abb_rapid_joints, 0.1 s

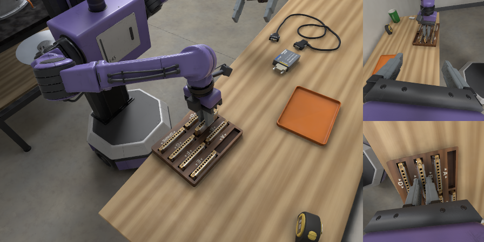R joints 121 25 69 73 83 102 -71, 602 -121 56, 14 4 -99, 98 -12 14, 16. L joints 132 54 67 80 3 -82 126, 561 186 219, 18 -84 -51, -95 -1 -32, 94. Torso joints 431. Camera 817 -511 638, -37 47 -80, 81 59 -3
T_ROB_R: MoveAbsJ [120.5,24.7,69.3,73.0,82.6,101.6,-70.8], vmax, fine, tool0;
T_ROB_R: g_MoveTo 15.8;
T_ROB_L: MoveAbsJ [131.9,54.1,66.8,80.1,2.8,-82.4,126.0], vmax, fine, tool0;
T_ROB_L: g_MoveTo 94.0;
Set_torso [430.5];

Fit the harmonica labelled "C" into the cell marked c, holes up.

T_ROB_R: MoveAbsJ [120.2,25.1,69.4,73.5,82.6,101.0,-70.4], vmax, fine, tool0;
T_ROB_R: g_MoveTo 0.0;
